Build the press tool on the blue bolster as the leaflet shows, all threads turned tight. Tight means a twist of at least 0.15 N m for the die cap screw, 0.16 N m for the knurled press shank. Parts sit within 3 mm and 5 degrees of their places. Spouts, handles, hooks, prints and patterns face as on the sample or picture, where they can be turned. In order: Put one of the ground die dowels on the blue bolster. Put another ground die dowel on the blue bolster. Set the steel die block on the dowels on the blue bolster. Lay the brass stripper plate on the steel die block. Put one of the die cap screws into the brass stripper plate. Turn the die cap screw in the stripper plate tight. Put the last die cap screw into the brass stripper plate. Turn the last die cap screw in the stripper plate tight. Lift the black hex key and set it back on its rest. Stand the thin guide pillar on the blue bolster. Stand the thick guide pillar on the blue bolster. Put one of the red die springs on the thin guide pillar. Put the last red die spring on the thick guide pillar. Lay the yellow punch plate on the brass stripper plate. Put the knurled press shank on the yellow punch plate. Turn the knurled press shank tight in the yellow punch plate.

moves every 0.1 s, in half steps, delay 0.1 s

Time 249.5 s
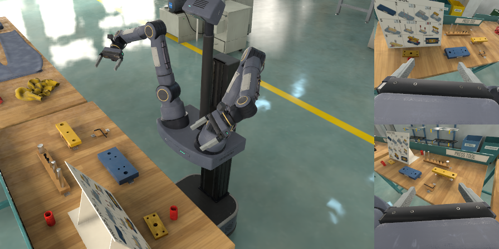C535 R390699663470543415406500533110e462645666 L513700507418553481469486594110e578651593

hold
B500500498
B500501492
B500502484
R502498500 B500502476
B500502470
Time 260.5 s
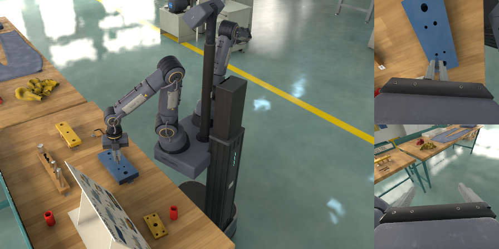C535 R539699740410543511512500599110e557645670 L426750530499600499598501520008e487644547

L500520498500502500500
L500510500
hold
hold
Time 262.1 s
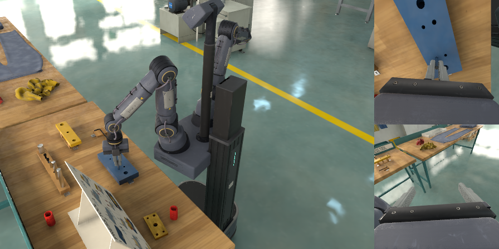C535 R539699740410543511512500599110e557645670 L426757529500600499598500519008e480644546

L501522498
L501532498
L501534498500500498500
L500534500
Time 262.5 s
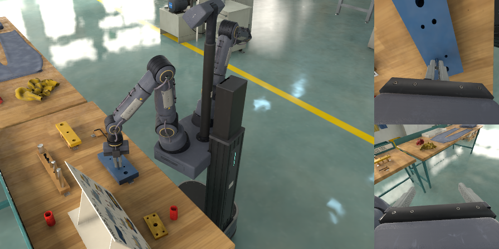C535 R540699740410543511512500599110e557645671 L426759529499600499598501519008e477644546

L500534500
L500532500
L500532500
L500530500
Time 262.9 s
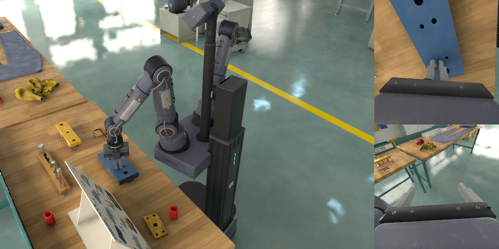C535 R540699740410543511512500599110e557645670 L425761529500600499598500519008e474644546

L502530500
hold
hold
L502518500
L502510500
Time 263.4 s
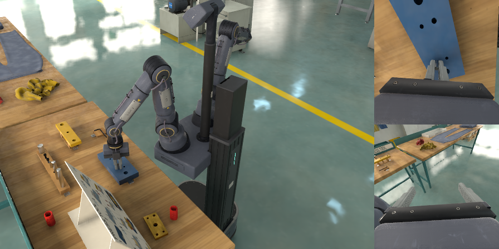C535 R540700740410543511512500599110e557645670 L425762529500600499598500519008e473644546

L502504500
L500500500
L500498500
hold
hold
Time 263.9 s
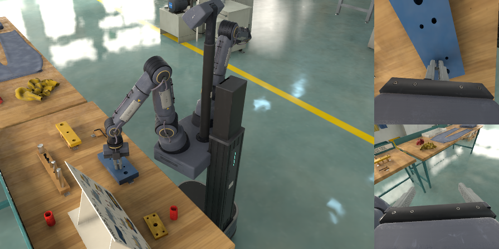C535 R539699740410543511512500599110e557645670 L425762529500600499598500519008e474644546

L500498500500500500515
hold
hold
hold
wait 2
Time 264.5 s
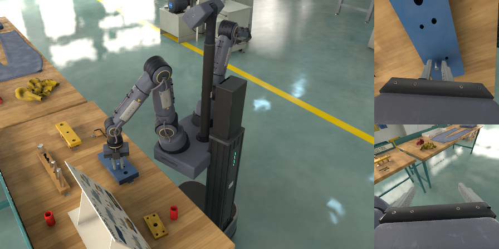C535 R539699740410543511512500599110e557645670 L425762529500600499598500519023e474644546

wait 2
L501476498
L500450498500502500500
L487426499500508500500
L469420501500514500503
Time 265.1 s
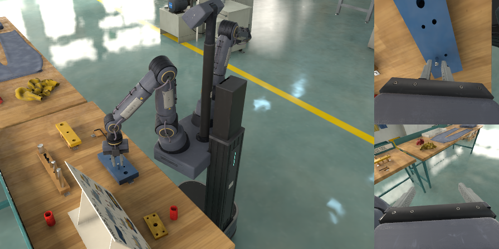C535 R539699740410543511512500599110e557645670 L425755529500600499598500518023e479644546

L433446502502518500500
L402482503502520500500
L386502505500520498500
L386504505500520500500
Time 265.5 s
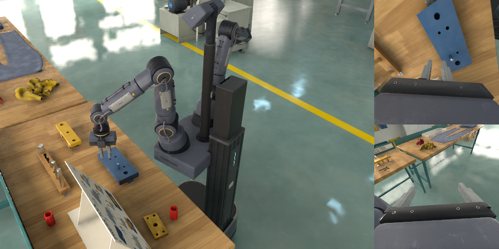C535 R539699740410543511512500599110e557645670 L410746530500600500600500505026e476644545

L386504505500520500500
L387506503500520502500
L386508503500520502500
L389510502500518502500
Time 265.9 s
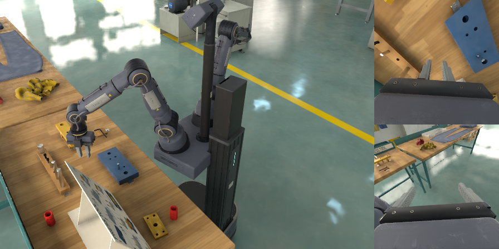C535 R539699740410543511512500599110e557645670 L385747531501600500600499490026e453648547

L387512503500518502500
L387516503500520502500
L396516503500518500500
L406514502498516500500
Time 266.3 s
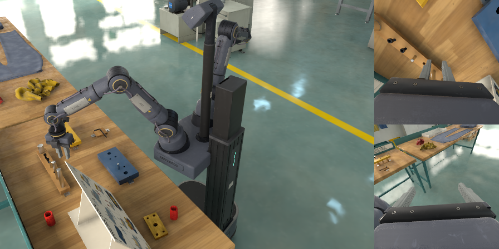C535 R539699740410543511512500599110e557645670 L362750532501600500597499477026e433657550

L426510502499512502500
L449506500500510502500
L469502499500506502500
L482502500500504502500
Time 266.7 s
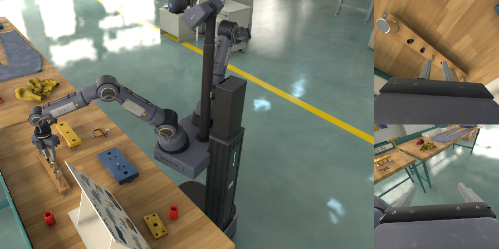C535 R539699740410543511512500599110e557645670 L347752533501600500595499468026e420668551

L492500500
hold
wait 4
L504496499
hold
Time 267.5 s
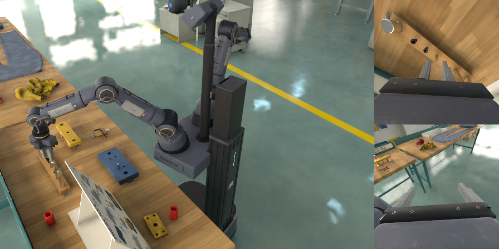C535 R539699740411543511512500599110e557645670 L346752533500600500594500467026e418670551

hold
hold
L501522498
L501542498
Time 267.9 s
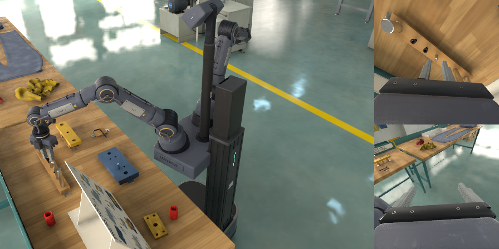C535 R539699740411543511512500599110e557645670 L346752533500600500595500467026e418670551

L502550500
L500540500
L502528500
L502518500
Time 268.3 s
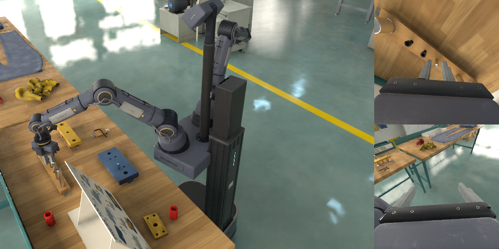C535 R539699740411543511512500599110e557645670 L346762533500600500595500467026e416673551

L502508500
hold
hold
L501496498500500500474
hold
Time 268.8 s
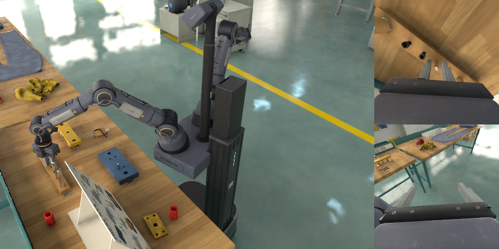C535 R539699740411543511512500599110e557645670 L346764533500600500594500467026e415674551

L502498500
hold
hold
hold
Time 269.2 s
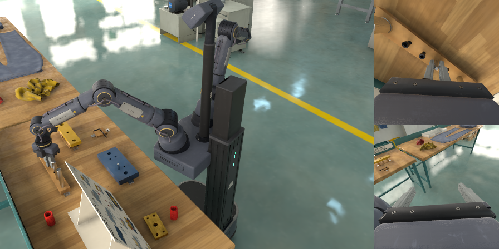C535 R539699740411543511512500599110e557645670 L346764533500600500595500467009e415674551

hold
hold
L502474500
L506448501500502500500
L524432504500510500500
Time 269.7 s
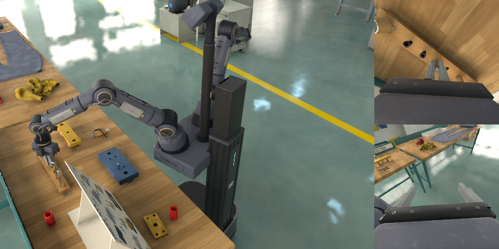C535 R539699740411543511512500599110e557645670 L346760533500600500594500467008e416673551

L548436513500516500500
L579454520500520500500
L601476525500520500500
L614488528500520500500
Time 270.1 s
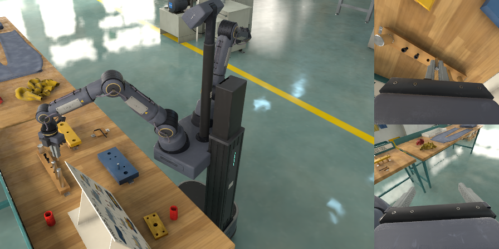C535 R539699740411543511512500599110e557645670 L357749536500600500590500456008e426663551

L614490530500518498500
L614490530501518498500
L614490528501518498500
L612492528500520500500
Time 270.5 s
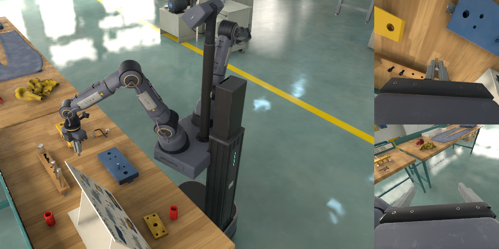C535 R539699740411543511512500599110e557645670 L381747542500600500583500445008e446650549

L612492530500520500500
L610490529501518498500
L611492526501518498500
L596504524500518498500
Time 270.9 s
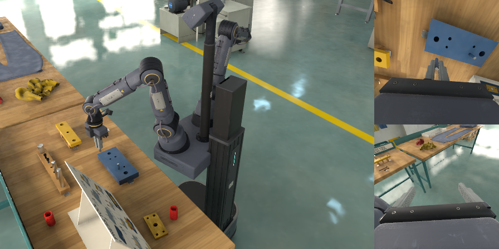C535 R539699740411543511512500599110e557645670 L404746548500600500575500433008e468645545

L579520520500518498500
L546532511500514498500
L517536504500510500500
L500532500
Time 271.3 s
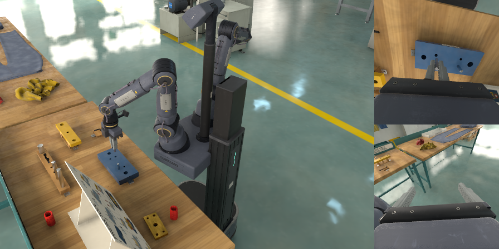C535 R539699740410543511512500599110e557645670 L418750551500600499566500425008e480645543

L498522499
hold
hold
hold
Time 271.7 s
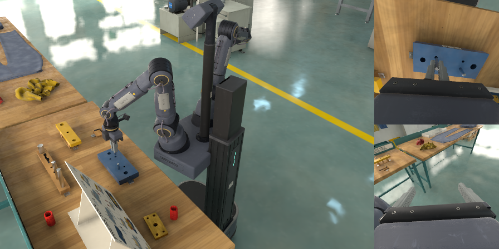C535 R539699740410543511512500599110e557645670 L418754551500600500566500425008e477645543

hold
hold
L498500499
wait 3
L500510500
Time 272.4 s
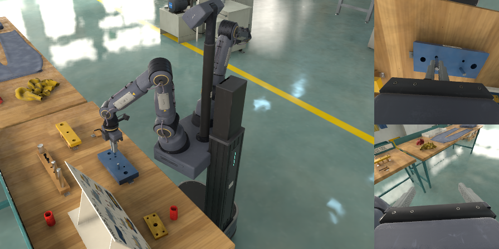C535 R539699740410543511512500599110e557645670 L417754551500600500566500425008e477645543

L500518500
L500520500
L500516498
L500518498
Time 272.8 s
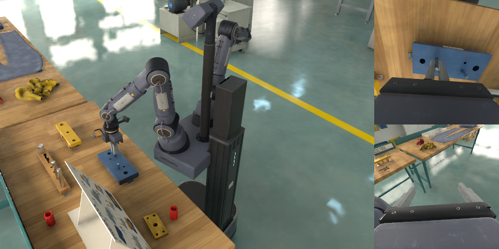C535 R539699740410543511512500599110e557645670 L417758551500600500566500424008e474645544

L500520500
L500528498
L500530498
L500534498
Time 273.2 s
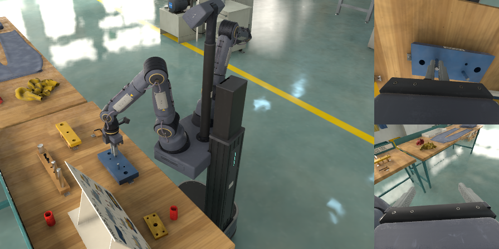C535 R540699740410543511512500599110e557645671 L417759551500600500566500424008e471645544

L500532498
L500530498
L500530498
L500530498
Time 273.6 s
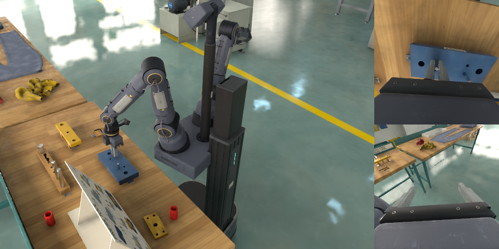C535 R540699740410543511512500599110e557645670 L417762551500600500566500424008e469645545

L500530498
hold
L501528498
L501518498
L501510498
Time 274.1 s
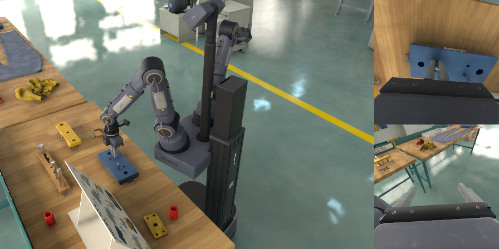C535 R540699740410543511512500599110e557645670 L417762551499600500565500424008e468645545

L501504498
L500498498
hold
hold
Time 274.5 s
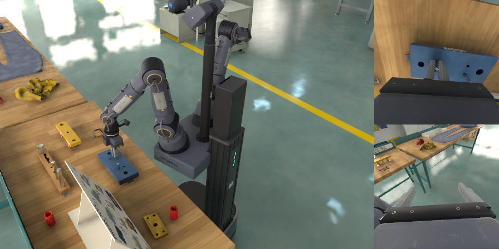C535 R539699740410543511512500599110e557645670 L417762551500600500566500424008e469645545

L500498498500500498515
hold
hold
hold
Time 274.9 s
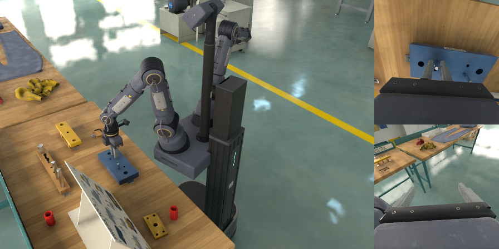C535 R539699740410543511512500599110e557645670 L417762551500600500566499424023e469645545

hold
hold
hold
L502500500
L502502500
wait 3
L502478500
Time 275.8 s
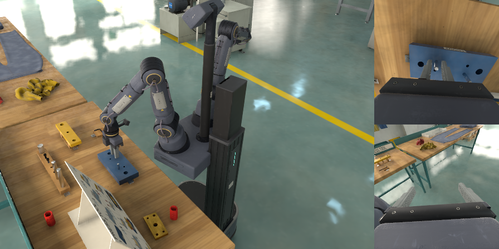C535 R539699740410543511512500599110e557645670 L417762551501600499566499424023e469645545

L502458500
L500440500
L500436500
L500444500
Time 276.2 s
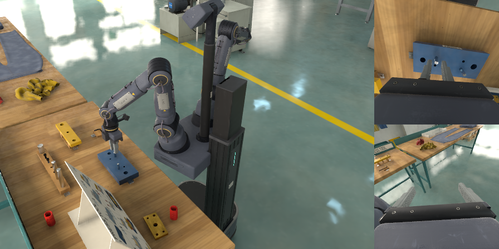C535 R539699740410543511512500599110e557645670 L418753551500600499566499424023e476645543

L500462498
L500476498502500500500
L500484500
L500492500
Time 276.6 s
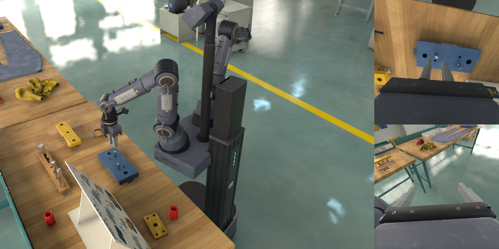C535 R539699740410543511512500599110e557645670 L418745551500600500566500425023e483645542

hold
hold
hold
R500490500e500490500 L500492498e501490504
R500476500e500476500 L500476498e501474504
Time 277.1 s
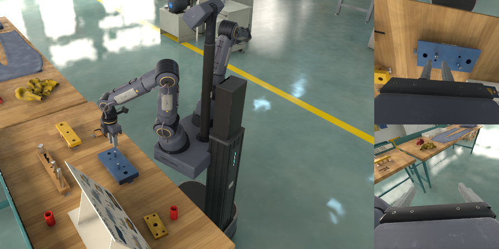C535 R539699740410543511512500599110e557645670 L418744551501600500566500424023e483645542

R500460498e500462500 L500460500e502462501
R501448498e499456496 L500450500e506458499
R501444498e499456496 L500446500e508456498
R500452500e500456500 L500452498e504458501
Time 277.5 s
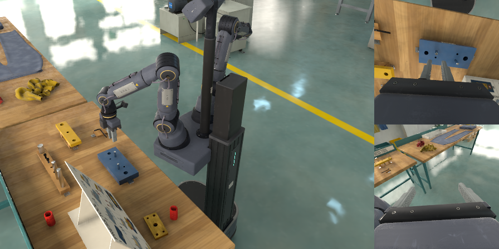C535 R539690740410543511512500599110e557638670 L418735551500600500566500424023e484639542

R500460500e500460502 L500458498e500458502
R500458500e500458500 L500458500e500458500
R500462498e500458500 L502462500e500458500
R500462498e500458502 L502464500e498458500
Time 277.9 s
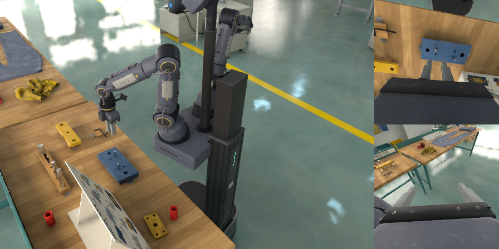C535 R539681740410543511512500599110e557629670 L417726551500600500566500424023e485630542

R500466500e501458504 L500468498e494456501
R500480500e501470506 L500480498e492468502
L500494500
hold
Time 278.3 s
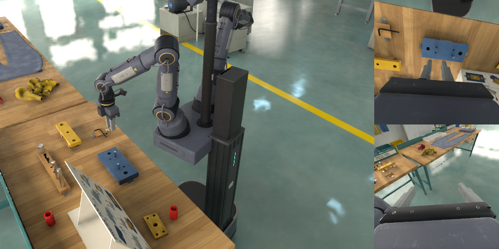C535 R539676740410543511512500599110e557621670 L418721551501600500566500424023e483621542

hold
hold
hold
B498500499
B493502499
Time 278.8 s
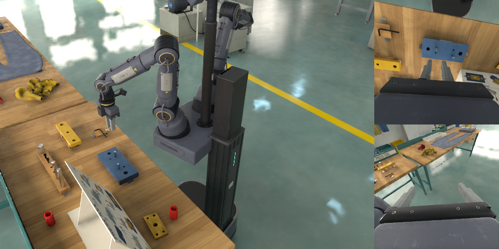C535 R539676740410543511512500599110e557621670 L418721551501600500566500424023e483621542

B485503498
B477505496
B470507495
B464508494
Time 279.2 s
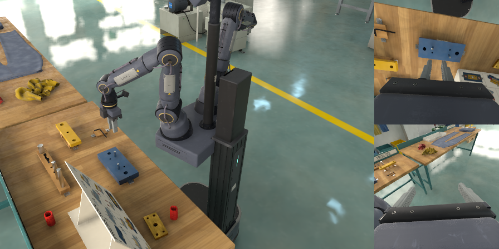C535 R545676735411543512513500599110e561621666 L422721547501600500565500424023e487621538

B457509493
B451511492
B445513491
B441513490
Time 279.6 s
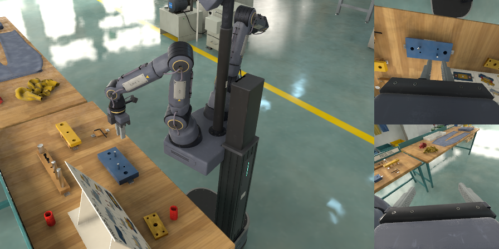C535 R560676720411543513515500599110e574621652 L433721535501600500563500423023e497621526

B437514489
B433515489
B431516488
B428516488
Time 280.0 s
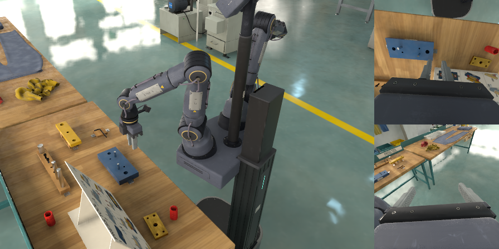C535 R582676698411543516518500598110e593621630 L449721517501600500561500421023e512621506

B428516488
B428516488
B426517487
B428517488
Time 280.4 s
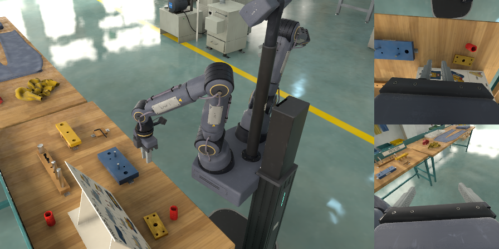C535 R605676672412543520522500598110e614621604 L466721495501600500558500418023e528621483

B431516489
B433515489
B439514489
B443513490
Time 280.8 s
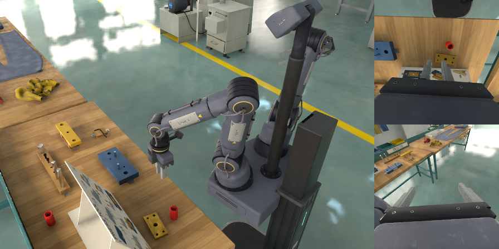C535 R627675645413543523525500597110e633621577 L482721474500600500555500417023e544621459

B446512491
B452511492
B458509493
B464508494
